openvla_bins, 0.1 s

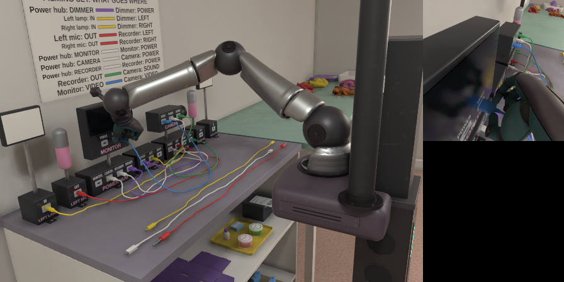R -309 1 1245, -40 76 51, 47 -31 83, 7, tips 14 31 107, 18 63 109, 7 45 62, -10 43 56, -22 42 51. Base. Camera 519, -5 -95 -30

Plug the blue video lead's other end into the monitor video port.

128 128 128 128 128 128 35 128 126 128 128 130 128 128 128 128 128 128 128 128 128 128 128 128 128
